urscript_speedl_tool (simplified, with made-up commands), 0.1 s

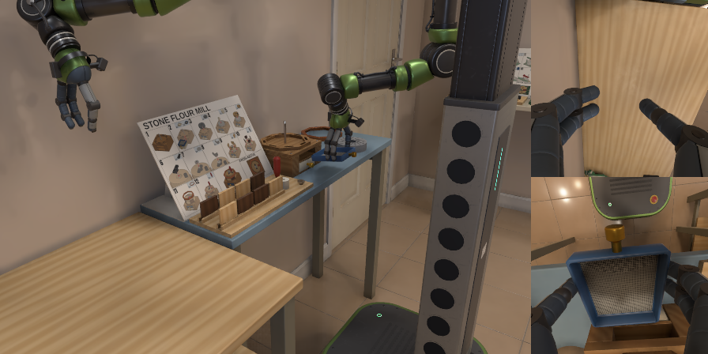R 235 486 1390, 0 100 1, -61 1 -79, 94, tips 0 -55 145, 12 57 146, -12 57 146. L -403 233 909, 0 100 0, 79 0 -61, 46, tips 0 32 146, 12 -31 146, -12 -31 146. Base. Camera 1387, -1 38 92, 100 3 0

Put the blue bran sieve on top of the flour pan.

right: speedl(in_tool([-0.027, 0.028, 0.025, 0.00, 0.00, 0.00]), a=5)
right: rq_move(94)
right: set_thumb([0.000, 0.000, 0.000])
right: set_index([0.000, 0.000, 0.000])
right: set_middle([0.000, 0.000, 0.000])
left: speedl(in_tool([-0.003, -0.002, 0.001, 0.00, 0.00, 0.00]), a=5)
left: rq_move(162)
left: set_thumb([0.000, 0.000, 0.000])
left: set_index([0.000, 0.000, 0.000])
left: set_middle([0.000, 0.000, 0.000])
set_base([0.000, 0.000, 0.00])
